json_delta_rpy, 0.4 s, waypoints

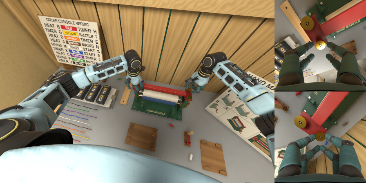R 563 -228 1018, 0 0 -100, 76 64 0, 20, tips 17 -18 130, 19 18 130, -19 5 131, -19 -6 130. L 479 125 1018, -1 -1 -100, -47 -88 1, 33, tips 19 25 131, 19 -25 131, -19 -24 131, -19 24 131. Base. Camera 121 17 1550, 53 13 -84, 24 -97 0

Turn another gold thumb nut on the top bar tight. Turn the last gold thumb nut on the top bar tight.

{"right": {"position": {"x": 0.2, "y": -0.4, "z": 0.6}, "rotation": {"roll": 0.0, "pitch": 0.1, "yaw": -0.7}, "grip": 0.37, "thumb": {"thumb_x": 2.1, "thumb_y": -12.3, "thumb_z": 0.0}, "index": {"index_x": 0.0, "index_y": 10.3, "index_z": 0.1}, "middle": {"middle_x": 0.0, "middle_y": 19.2, "middle_z": 0.1}, "ring": {"ring_x": 0.0, "ring_y": -17.3, "ring_z": 0.0}}, "left": {"position": {"x": 0.0, "y": -0.1, "z": 0.1}, "thumb": {"thumb_x": -0.2, "thumb_y": 0.6, "thumb_z": 0.0}, "index": {"index_x": 0.0, "index_y": 0.1, "index_z": 0.1}, "middle": {"middle_x": 0.0, "middle_y": -0.1, "middle_z": 0.3}, "ring": {"ring_x": 0.0, "ring_y": -0.4, "ring_z": -0.2}}, "base": {"forward": -0.1, "left": 0.0, "turn_left": 0.0}}
